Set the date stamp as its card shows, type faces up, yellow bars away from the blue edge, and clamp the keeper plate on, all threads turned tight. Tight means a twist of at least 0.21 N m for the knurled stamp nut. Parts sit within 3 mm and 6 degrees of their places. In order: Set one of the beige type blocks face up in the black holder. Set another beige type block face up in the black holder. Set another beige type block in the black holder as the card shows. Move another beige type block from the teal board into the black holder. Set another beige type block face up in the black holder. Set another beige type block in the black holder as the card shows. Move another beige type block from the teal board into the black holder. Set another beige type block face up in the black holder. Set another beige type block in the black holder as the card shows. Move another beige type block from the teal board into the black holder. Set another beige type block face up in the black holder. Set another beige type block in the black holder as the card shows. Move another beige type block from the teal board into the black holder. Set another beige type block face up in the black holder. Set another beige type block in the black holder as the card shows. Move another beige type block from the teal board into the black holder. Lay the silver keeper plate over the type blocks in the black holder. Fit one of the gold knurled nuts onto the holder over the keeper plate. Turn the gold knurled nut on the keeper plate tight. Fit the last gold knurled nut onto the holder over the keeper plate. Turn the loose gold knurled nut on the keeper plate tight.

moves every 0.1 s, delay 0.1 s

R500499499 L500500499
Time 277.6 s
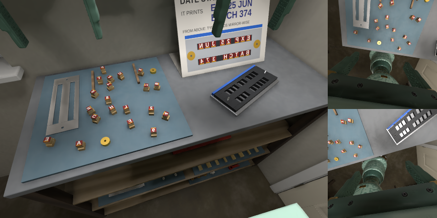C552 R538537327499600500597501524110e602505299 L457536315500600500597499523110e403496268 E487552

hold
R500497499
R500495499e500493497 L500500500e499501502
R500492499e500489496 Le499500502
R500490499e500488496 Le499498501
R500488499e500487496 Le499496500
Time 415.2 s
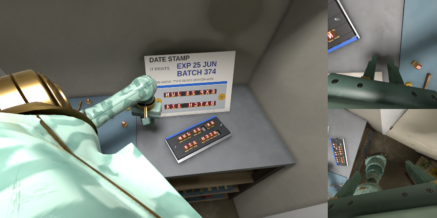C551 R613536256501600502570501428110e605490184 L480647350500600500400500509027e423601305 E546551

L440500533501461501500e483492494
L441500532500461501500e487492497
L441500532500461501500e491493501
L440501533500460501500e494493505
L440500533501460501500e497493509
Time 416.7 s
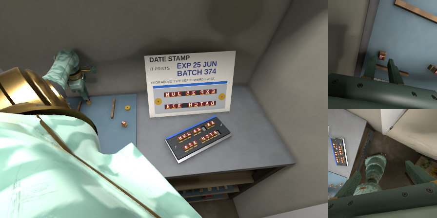C551 R613536256501600502570500428110e605490183 L399652394501600500522500402027e419581327 E546551

L500500500
hold
R500501500
R500505500e501505500 L500499500e498506497
R500510500e503512500 Le495511495
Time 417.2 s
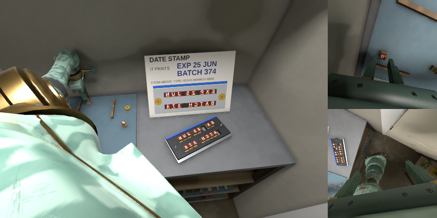C551 R613536256501600502570500428110e605490184 L399653395500600500522500402027e419580327 E546551

R500514500e505519500 Le494516494
R500516500e507524501 Le494517495
R500517499e508526501 Le494518495
R500516499e508524501 Le495516496
R500513499e507521501 L500500500e496513498
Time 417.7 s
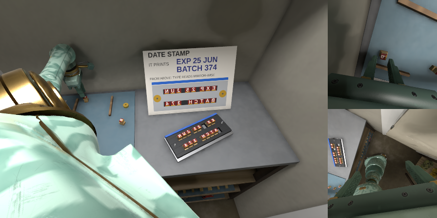C551 R612536256501600502570500429110e607494183 L398646394500600500522500402027e415581324 E546551

R500510500e506517501 Le498510499
R499505500e504511501
Re503506500
hold
hold
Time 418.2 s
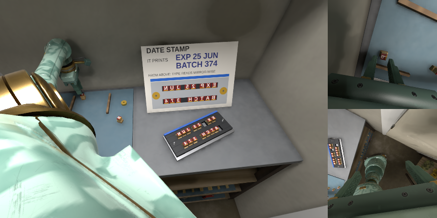C551 R611536254501600502570500428110e608496182 L396640393500600500522500402027e413580322 E546551

R500501499
hold
L500505499
L500513497
L500518497
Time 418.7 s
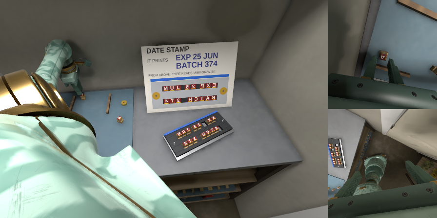C551 R611536254501600502570500428110e608496182 L397642392500600500522500402027e413580322 E546551

L500518499
L500513500
L500508500
L500503500501500500473
hold
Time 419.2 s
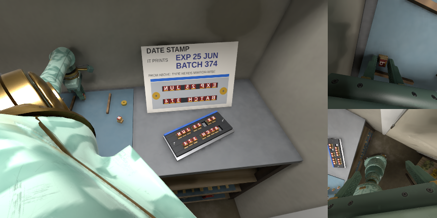C551 R611536254501600502570500428110e608496182 L397649392500600500522500402022e416581323 E546551

hold
hold
L500492499
L500479500
L512472497500499500500
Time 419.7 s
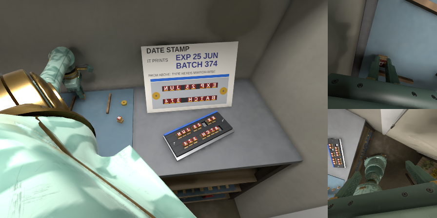C551 R611536254501600502570500428110e608496182 L397648392500600500522500402015e415582322 E546551

L533474490499498500500
L551483484499498500500
L561491482499497499500
L564498481499497499500
L565500481500497499500
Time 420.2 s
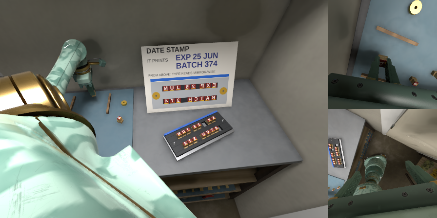C551 R611536254501600502570500428110e608496182 L418637386499600500526501403015e414589314 E546551

L566501481500496499500
L566500481499496499500e514511499
L566500481499497499500e517510503
L566500481500497499500e518508506
L566500481500497499500e520507508
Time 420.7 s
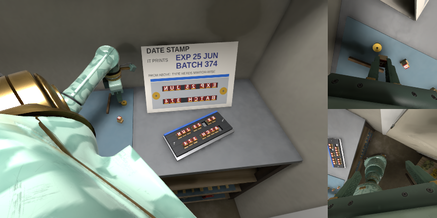C551 R611536254501600502570500428110e608496182 L452637376499600500531501405015e420595312 E546551

L566500481500497499500e525507510
L566500481499497499500e529507511
L566500481499496499500e534507512
L566500481500496499500e538508511
L566500481500497499500e542508508
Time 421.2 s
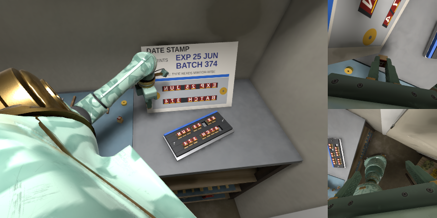C551 R611536254501600502570500428110e608496182 L486637366499600500537500407015e433599317 E546551

L565499481500497499500e546506506
L565499481500497499500e549504504
L565499481500497499500e551503501
L564499481500497499500e553501498
L561500482501497500500e552498495
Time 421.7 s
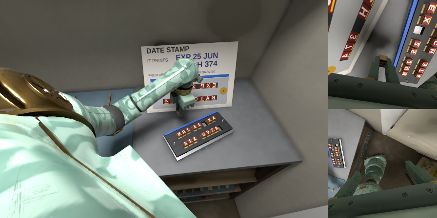C551 R611536254501600502570500428110e608496182 L520637357500600499543500410015e458601320 E546551

L555501484501497500500e547495494
L545503487
L532505490500498499500
L518505494
L507502498
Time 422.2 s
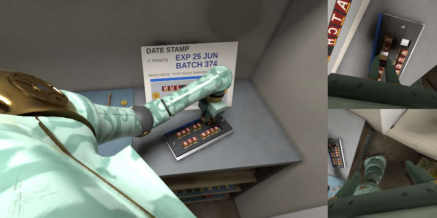C551 R611536254501600502570500428110e608496182 L543639350499600500546500411015e480599318 E546551

L501500500
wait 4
L499500500
hold
L499500499
hold
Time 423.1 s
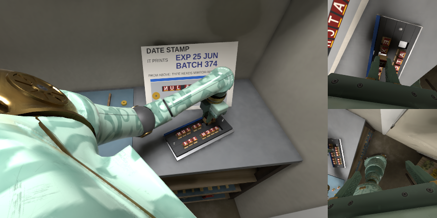C551 R611536254501600502570500428110e608496182 L545639350500600500547500412015e482599317 E546551

hold
L499506500
L498512499
L499514499
L499512499
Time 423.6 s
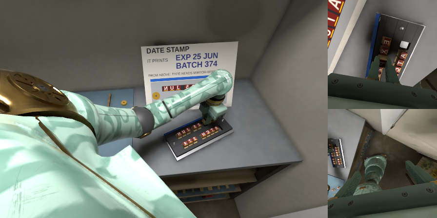C551 R611536254501600502570500428110e608496182 L545643349500600500547500412015e481599317 E546551

L500510500
L500508500
L499505500
hold
hold
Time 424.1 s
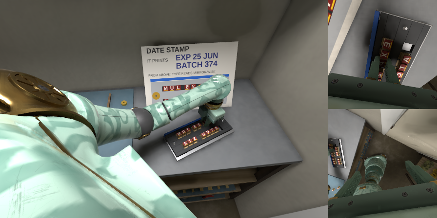C551 R611536254501600502570500428110e608496182 L545647349500600500547500412015e480600317 E546551

L500499500500500500512
hold
hold
hold
L499498499
L498488499
